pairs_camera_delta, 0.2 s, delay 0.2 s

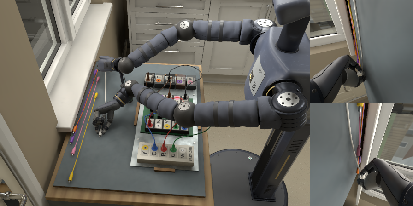R -247 -193 1499, -8 -23 97, -100 6 -7, 0, tips 14 38 125, 15 60 127, 6 45 63, -10 43 56, -22 41 51. L -223 118 1223, -12 97 -23, 99 11 -6, 0, tips 14 -39 124, 15 -61 126, 6 -44 72, -9 -40 64, -21 -39 57. Base. Camera 977, 1 -70 -71

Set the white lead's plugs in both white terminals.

R: position x=-2 y=+1 z=+1 rotation rx=+0.0 ry=+0.1 rz=-0.1 thumb thumb_x=+2 thumb_y=+12 thumb_z=-4 index index_x=+2 index_y=-13 index_z=-4 middle middle_x=+0 middle_y=+0 middle_z=+1 ring ring_x=+0 ring_y=+0 ring_z=+0 little little_x=+1 little_y=+0 little_z=+1 | L: position x=+1 y=-1 z=-2 rotation rx=+0.7 ry=+1.1 rz=-1.1 thumb thumb_x=+3 thumb_y=-15 thumb_z=-5 index index_x=+3 index_y=+17 index_z=-6 middle middle_x=+0 middle_y=+0 middle_z=-5 ring ring_x=+0 ring_y=+0 ring_z=-4 little little_x=+1 little_y=+0 little_z=-3 | base forward=+0 left=+0 turn_left=+0.0
